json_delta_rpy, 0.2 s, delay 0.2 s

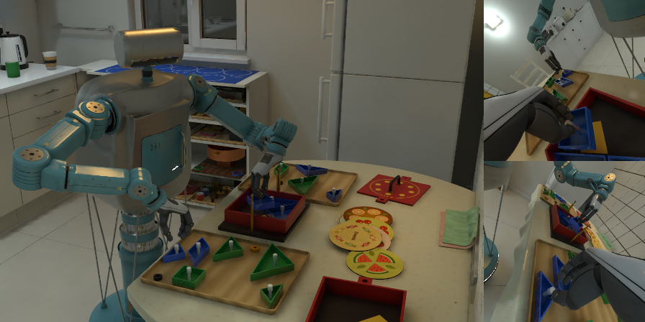R 401 -234 840, 1 0 -100, 40 92 0, 20, tips 16 29 124, 24 64 125, 7 65 125. L 483 100 874, 1 -3 -100, 5 100 -3, 4, tips 15 -38 124, 24 -57 125, 7 -57 125. Base. Camera 1395 -1309 1614, -54 77 -35, 82 57 -1

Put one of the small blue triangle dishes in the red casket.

{"right": {"position": {"x": 0.7, "y": -0.5, "z": -12.1}, "rotation": {"roll": -0.4, "pitch": 0.6, "yaw": -0.5}, "grip": 0.22}, "left": {"position": {"x": -1.5, "y": 3.1, "z": -6.2}, "rotation": {"roll": -0.6, "pitch": -0.4, "yaw": -0.5}, "grip": 0.00}}
